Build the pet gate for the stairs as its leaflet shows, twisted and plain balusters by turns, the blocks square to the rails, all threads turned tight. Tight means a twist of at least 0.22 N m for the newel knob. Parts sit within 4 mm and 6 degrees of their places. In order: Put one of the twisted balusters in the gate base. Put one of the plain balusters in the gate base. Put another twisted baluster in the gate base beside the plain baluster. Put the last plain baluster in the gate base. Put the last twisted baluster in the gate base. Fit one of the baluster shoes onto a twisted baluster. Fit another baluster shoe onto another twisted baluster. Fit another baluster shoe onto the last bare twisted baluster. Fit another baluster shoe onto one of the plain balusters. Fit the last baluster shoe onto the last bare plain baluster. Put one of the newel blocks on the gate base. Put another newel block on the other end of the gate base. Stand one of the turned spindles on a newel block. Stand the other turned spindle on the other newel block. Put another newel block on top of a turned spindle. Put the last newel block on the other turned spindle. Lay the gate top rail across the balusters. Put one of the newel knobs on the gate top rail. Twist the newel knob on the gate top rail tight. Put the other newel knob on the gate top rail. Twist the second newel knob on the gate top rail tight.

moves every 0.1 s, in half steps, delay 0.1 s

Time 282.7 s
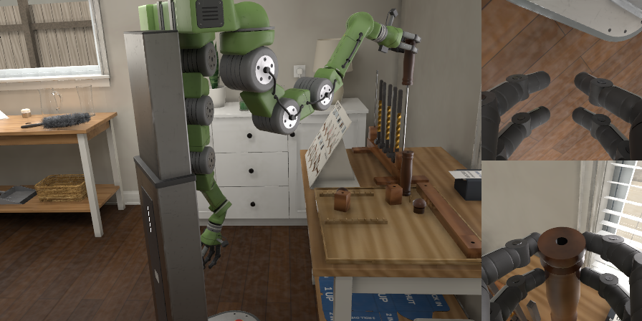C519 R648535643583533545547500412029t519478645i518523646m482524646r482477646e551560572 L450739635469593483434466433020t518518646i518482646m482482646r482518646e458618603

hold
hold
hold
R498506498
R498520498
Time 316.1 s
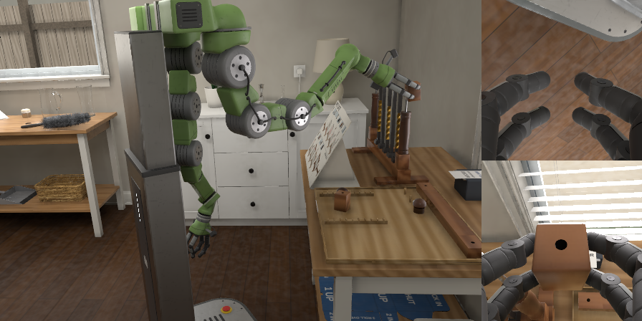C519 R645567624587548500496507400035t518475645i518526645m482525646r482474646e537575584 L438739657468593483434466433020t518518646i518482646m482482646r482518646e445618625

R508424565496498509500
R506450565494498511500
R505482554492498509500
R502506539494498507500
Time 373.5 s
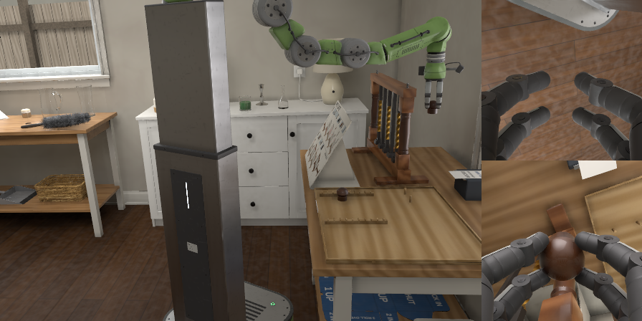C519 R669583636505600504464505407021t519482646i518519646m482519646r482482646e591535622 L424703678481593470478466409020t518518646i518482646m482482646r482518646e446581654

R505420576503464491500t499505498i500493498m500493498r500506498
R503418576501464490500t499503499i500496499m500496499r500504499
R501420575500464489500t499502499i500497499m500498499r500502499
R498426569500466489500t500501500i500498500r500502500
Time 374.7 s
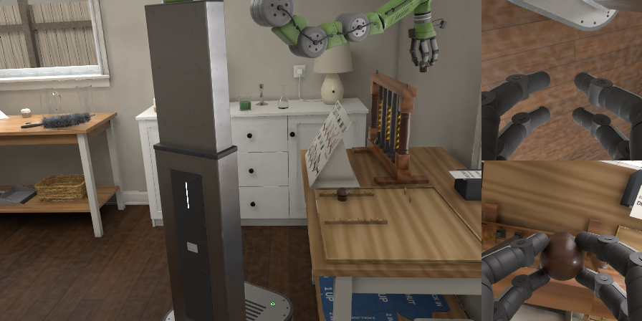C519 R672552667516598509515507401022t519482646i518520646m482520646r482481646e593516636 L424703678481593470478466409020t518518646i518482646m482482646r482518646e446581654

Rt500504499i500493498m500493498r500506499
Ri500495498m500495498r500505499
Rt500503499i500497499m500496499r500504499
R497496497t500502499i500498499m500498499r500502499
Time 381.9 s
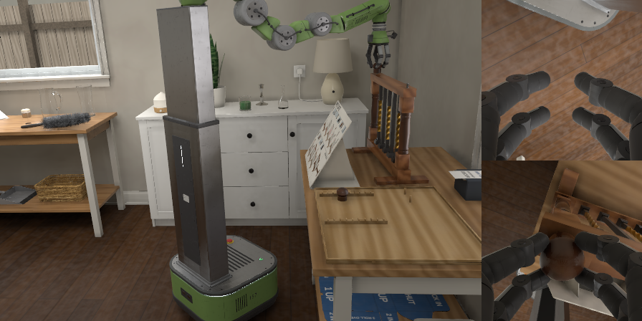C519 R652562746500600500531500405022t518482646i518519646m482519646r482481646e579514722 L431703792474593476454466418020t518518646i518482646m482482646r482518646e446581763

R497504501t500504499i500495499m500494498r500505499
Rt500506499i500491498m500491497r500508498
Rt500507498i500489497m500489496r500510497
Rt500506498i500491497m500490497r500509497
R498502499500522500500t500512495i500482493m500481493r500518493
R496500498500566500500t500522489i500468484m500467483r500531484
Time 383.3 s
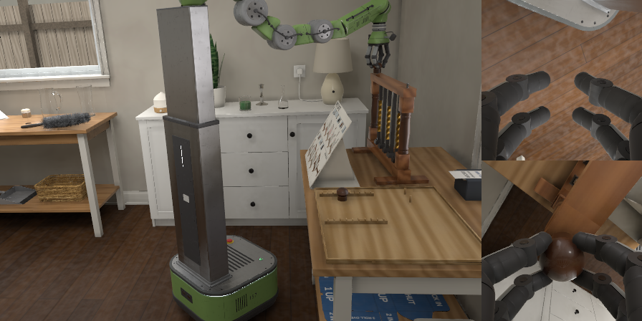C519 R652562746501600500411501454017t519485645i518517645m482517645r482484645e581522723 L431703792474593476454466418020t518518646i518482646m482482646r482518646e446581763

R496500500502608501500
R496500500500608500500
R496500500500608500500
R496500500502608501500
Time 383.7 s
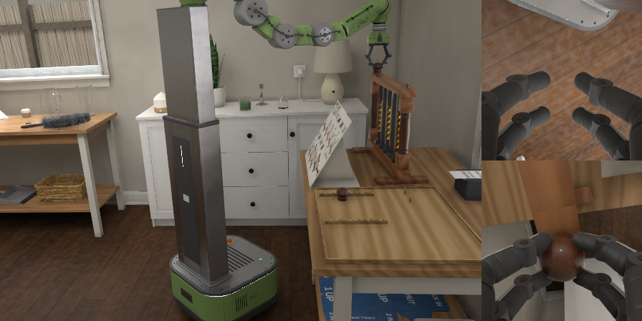C519 R652562746501600500405501531017t519484645i518517645m482517645r482484645e582525724 L431703792474593476454466418020t518518646i518482646m482482646r482518646e446581763

R496500500503608499500
R496500500500608500500
R497500501500610500500
R497500501500608500500
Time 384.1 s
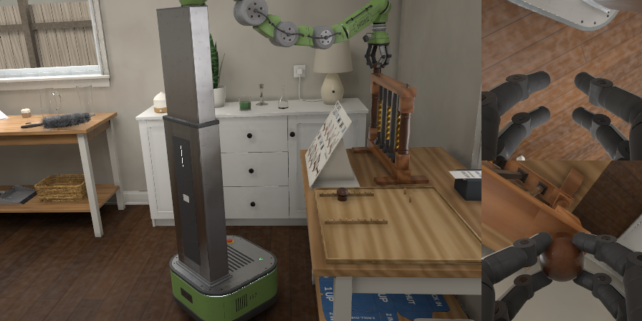C519 R652562746500600500456500590017t519484645i518517645m482517645r482484645e583527724 L431703792474593476454466418020t518518646i518482646m482482646r482518646e446581763

R496500500501608498500
R497500501501608498500
R497500501501610498500
R497500501500608500500
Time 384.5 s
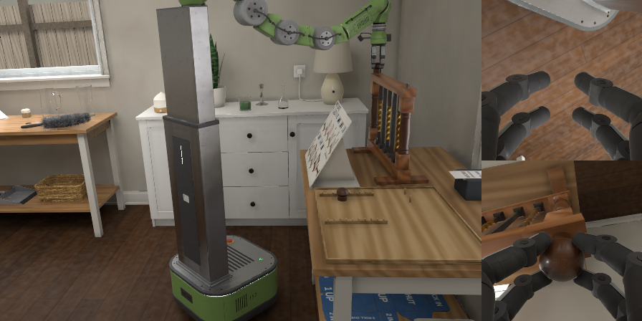C519 R652562746501600500533500594017t519484645i518517645m482517645r482484645e583528724 L431703792474593476454466418020t518518646i518482646m482482646r482518646e446581763

R497500501500608500500
R497500501501608498500
R497500501501608498500
R497498501501608498500
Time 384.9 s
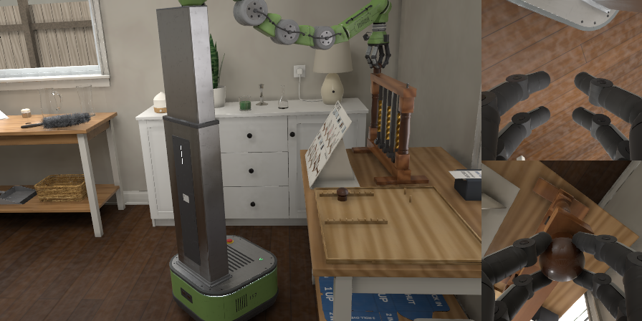C519 R652562746500600500591500542017t519484645i518517645m482517645r482484645e583528724 L430703792474593476454466418020t518518646i518482646m482482646r482518646e446581763

R497498501501610498500
R497500501501610498500
R497500501500584500500
R497500501500542500500
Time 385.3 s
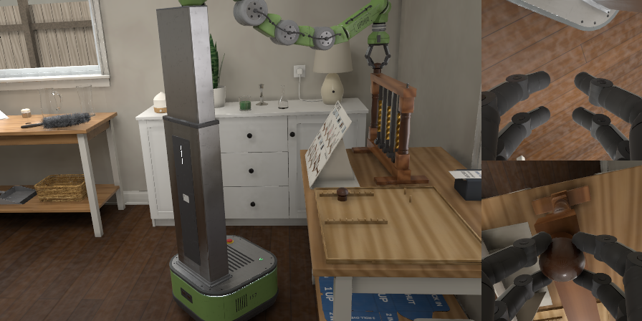C519 R652562746501600500593499464017t519484645i518517645m482517645r482484645e583528724 L430703792474593476454466418020t518518646i518482646m482482646r482518646e446581763

hold
hold
R497498501500500500500t499521490i501470484m501470484r501530484
Rt500507497i500489496m500489496r500511496
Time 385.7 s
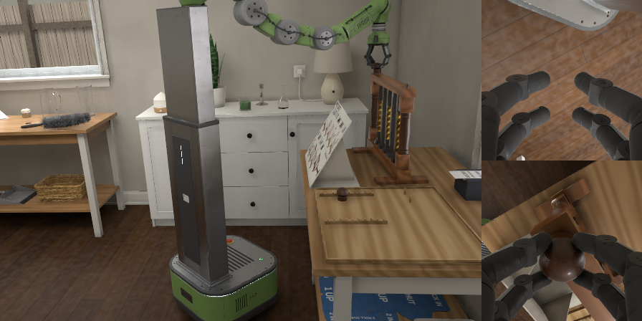C519 R652562746501600500585500447017t519484645i518517645m482517645r482484645e583528724 L430703792474593476454466418020t518518646i518482646m482482646r482518646e446581763

Rt500499500i500500501m500500501r500500501
Rt500499500i500501500m500501500r500499500
Rt500499500i500501500m500501500r500499500
Rt500498499i500502499m500502499r500499499
Rt499495500i500504500m500504500r500495500
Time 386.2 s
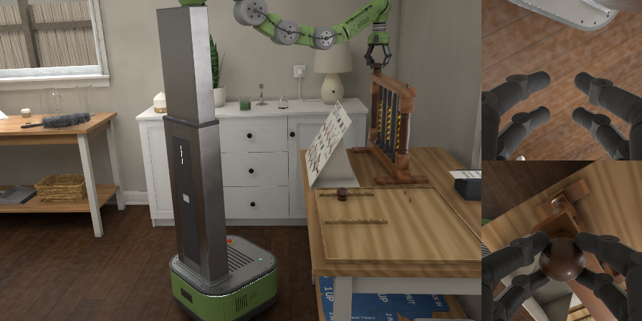C519 R652562746500600500585500447022t520482646i518520646m482520646r482481646e583528724 L431703792474593476454466418020t518518646i518482646m482482646r482518646e446581763

Rt499493500i500506500m500506500r500494500
Rt499495501m500506501r500493501
R496498498i500503501m500503501r500497501
R496498498500492500500
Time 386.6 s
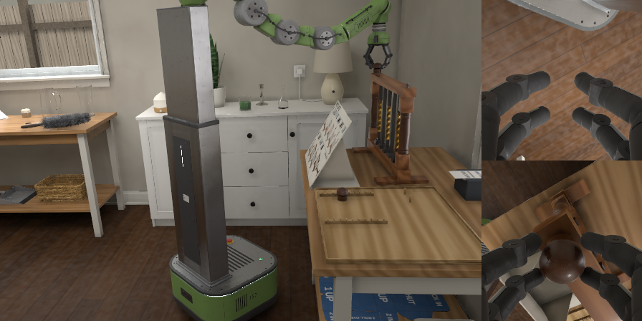C519 R652562746500600500585500447034t519475646i518525646m482526646r482474646e583528724 L431703792474593476454466418020t518518646i518482646m482482646r482518646e446581763

R496498498500454500500
R496496500498412499500e494482499 Le499502502
R496498500498392499500e488468498 Le499502502
R496498500500388500500
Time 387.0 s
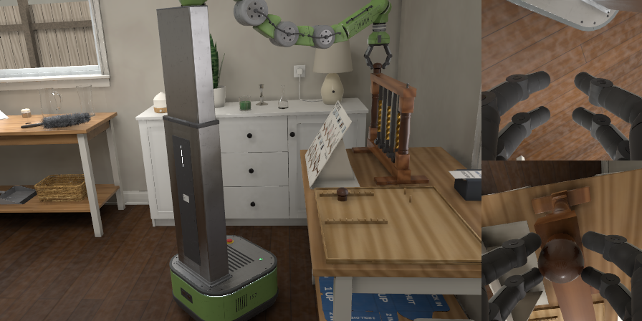C519 R652562746500600500599500488035t519475646i518526647m482526647r482474647e583527724 L431703792474593476454466418020t518518646i518482646m482482646r482518646e446581763

R496496500500388500500
R496496498500388500500
R497498501500388500500
R498498499500388500500e494474499 Le499502502
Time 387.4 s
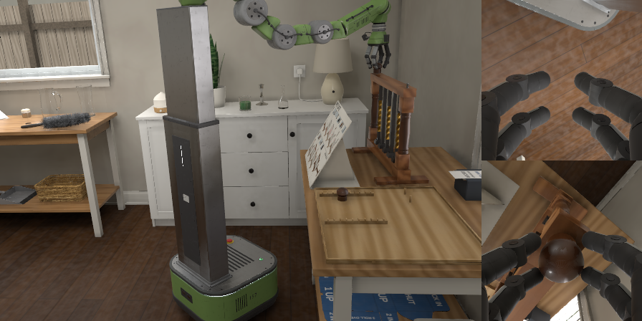C519 R652562746501600500576500565035t519475646i518526647m482526647r482474647e581522723 L431703792474593476454466418020t518518646i518482646m482482646r482518646e446581763

R498498499500388500500
R496496500500388500500
R496496500498388499500
R496496500498388499500
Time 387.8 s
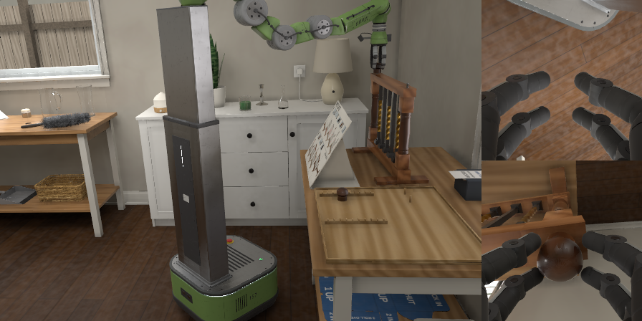C519 R652562746500600500504500600035t519475646i518526647m482526647r482474647e580517723 L431703792474593476454466418020t518518646i518482646m482482646r482518646e446581763

R497498501500388500500
R498498499500388500500e500494500
R496498498500388500500e502502501
R496498498500388500500
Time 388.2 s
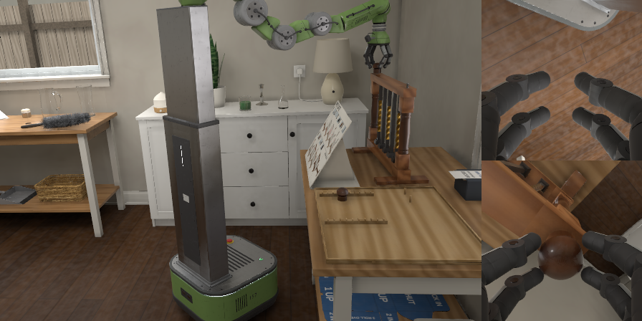C519 R652562746500600500429500571035t519475646i518526647m482526647r482474647e579513723 L431703792474593476454466418020t518518646i518482646m482482646r482518646e446581762

R497496501498388499500e502498501
R497496501498388499500 Le500498504
R496498500500386500500e502502501
R496496498500386500500e502508501
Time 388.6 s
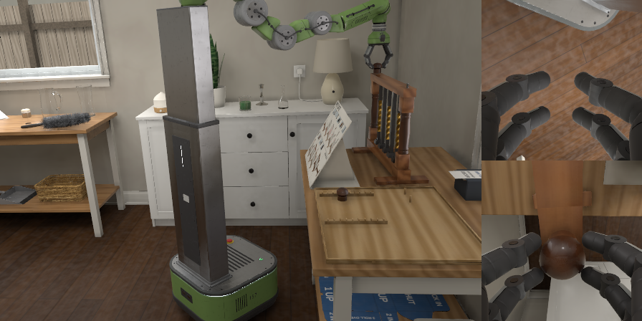C519 R652562747500600500400500496035t519475646i518526647m482526647r482474647e579513723 L431702792474593476454466418020t518518646i518482646m482482646r482518646e446581762

R496500498500388500500e502508501
R497496501500388500500e502500501
R497498501500388500500e500500500
R497498501501388498500e500498500
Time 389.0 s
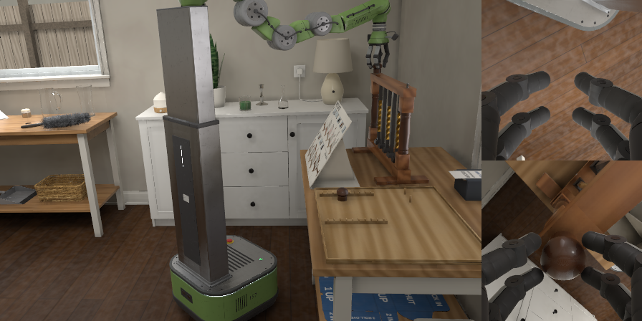C519 R652562747500600500436500424035t519475646i518526647m482526647r482474647e579513723 L431703792474593476454466418020t518518646i518482646m482482646r482518646e446581762

R496498500500386500500e500498500
R496498498498386499500e502500501
R498496499498388499500e500498500
R497496501500396500500
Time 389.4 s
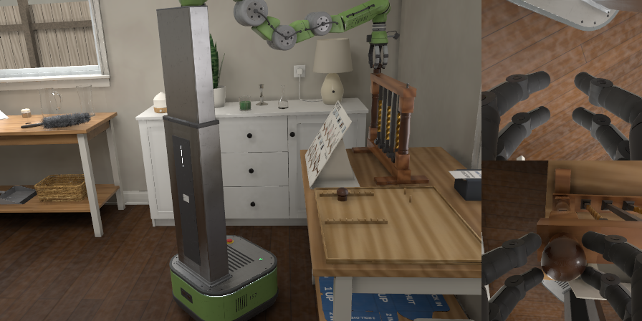C519 R652562746501600500513500401035t519475646i518526647m482526647r482474647e579513723 L431703792474593476454466418020t518518646i518482646m482482646r482518646e446581762

R496498500500434500500e500494500
R496498498500474500500
hold
hold
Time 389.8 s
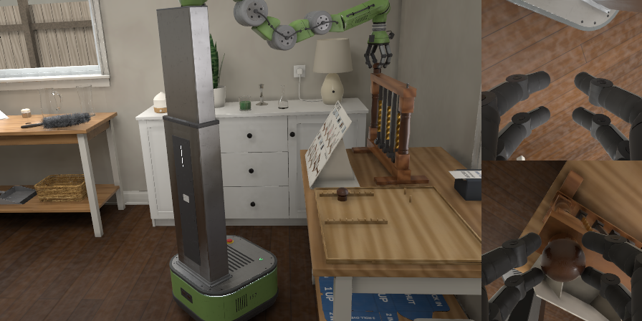C519 R652562747500600500551500414035t519475646i518526647m482526647r482474647e579512723 L431703792474593476454466418020t518518646i518482646m482482646r482518646e446581762

R496500500t500502501i500497500m500497500r500503500
R496500500t500507501i500495500m500492500r500505500
R496500498t500504500i500495500m500495500r500505500
R496500498500508500500t500506500i500495500m500498500r500505500
R496498500500546500500t500504500i500495500m500501500r500505500
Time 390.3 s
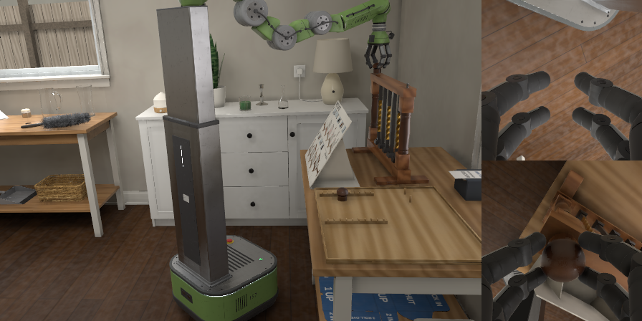C519 R652562746500600500551500414026t519480647i518522647m482522647r482478647e579512723 L431703792474593476454466418020t518518646i518482646m482482646r482518646e446581762

R496498500501588498500t500501499i500498499m500497499r500502499
R496498500501608498500t500511495i500483493m500480493r500517493
R496498500500612500500t500521489i500468483m500465483r500531484
R497498501502612501500t500528485i500460476m500459476r500539477
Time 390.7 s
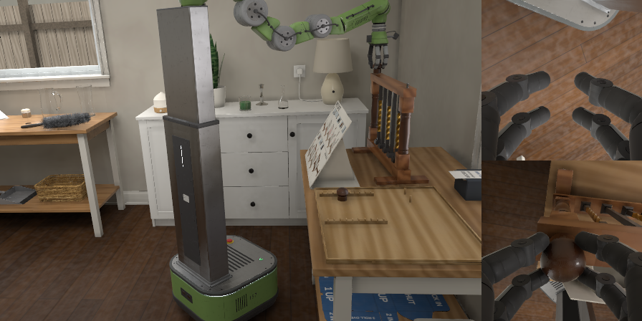C519 R652562746501600500500500400020t519483646i518519646m482520646r482482646e579516723 L431703792474593476454466418020t518518646i518482646m482482646r482518646e446581762

R497496501500612500500i500461476m500460476r500539476
R497496501500612500500t499526486
R496494503501612498500
R496494503501612498500i500462477r500538477
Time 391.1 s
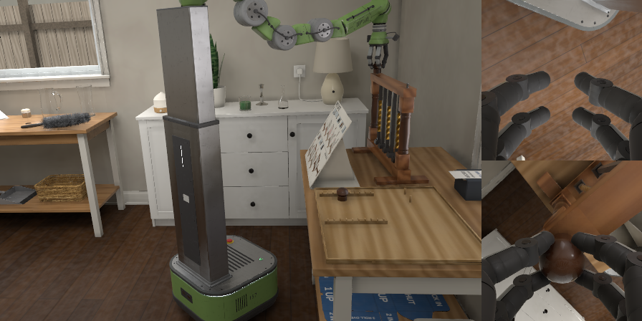C519 R652563746500600500427500432014t520487644i518516645m482518645r482483645e581520723 L431703792474593476454466418020t518518646i518482646m482482646r482518646e446581762

R496494503500612500500t498523487i500463478m500462477r500538478
R496494503500612500500e502502501
R496494503501612498500
R496494503501612498500m500463478r500537478e503500504
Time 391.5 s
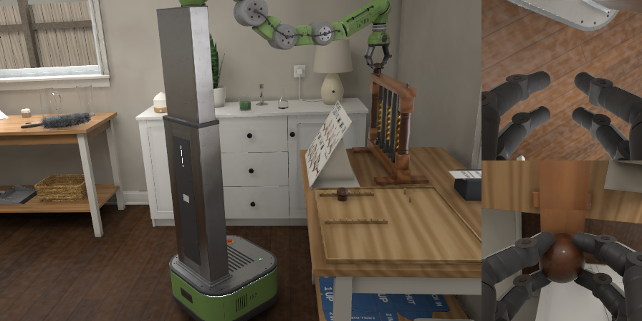C519 R652563746500600500400500508014t520487644i518516645m482518645r482483645e581523723 L431703792474593476454466418020t518518646i518482646m482482646r482518646e446581762

R496494503500612500500
R498496504500612500500e503496504
R498496504500612500500e501494503
R498494504501612498500e501494503
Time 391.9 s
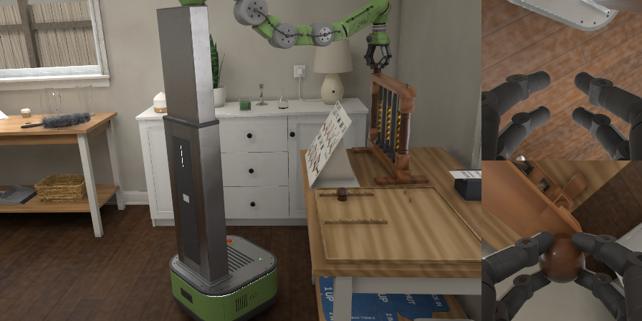C519 R652563746500600500438500579014t520487644i518516645m482517645r482483645e582524723 L431703792474593476454466418020t518518646i518482646m482482646r482518646e446581763

R498494504501612498500
R499496502500612500500e502498501 Le499502502
R499496502500612500500e502494501
R499494502501612498500e502496501
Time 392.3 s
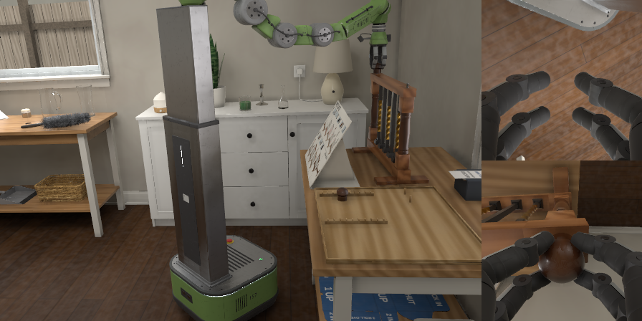C519 R652563746500600500516500599014t520486644i518516645m482517645r482483645e582524724 L431703792474593476454466418020t518518646i518482646m482482646r482518646e446581763

R499494502501612498500e502500501
R497496501503612499500e502498501
R497496501501612498500
R497496501500612500500e502496501 Le501500503
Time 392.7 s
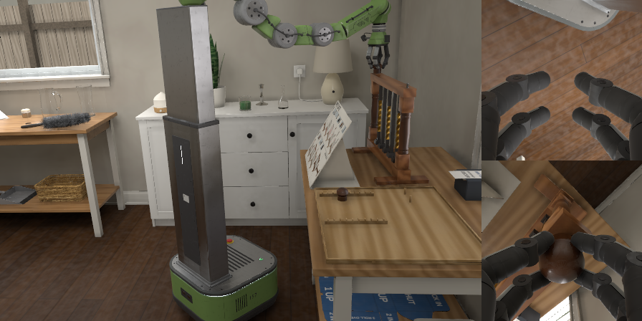C519 R652563746500600500583500555013t520487644i518516645m482517645r482483645e582524723 L431703792474593476454466418020t518518646i518482646m482482646r482518646e446581763

R497496501500612500500
R497496501501612498500
R497494501501606498500
R497494501501566498500
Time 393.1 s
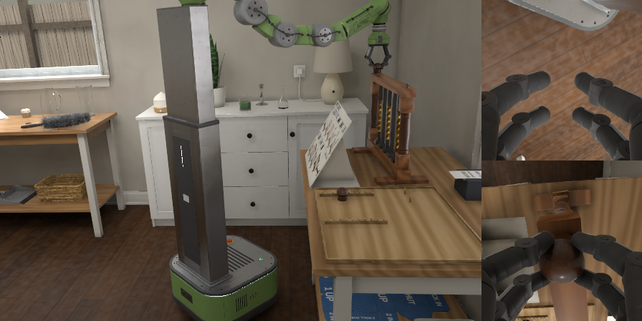C519 R652563746500600500597500476013t520487644i518516645m482517645r482483645e582525724 L431703792474593476454466418020t518518646i518482646m482482646r482518646e446581763

R497496501501526498500
Rt498523488i500464479
hold
R497494501500498500500t498522488i500465479m500463479r500536479
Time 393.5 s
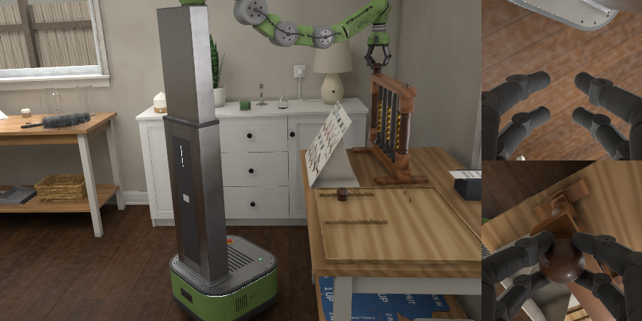C519 R652563746501600500585499448013t520487644i518516645m482517645r482483645e582527724 L431703792474593476454466418020t518518646i518482646m482482646r482518646e446581763

Rt499515493i500474487m500472487r500527487
Rt499500499i500493497m500492497r500508497
Rt499489502i500508501m500506501r500494501
Rt499488502i500510501m500509501r500492501
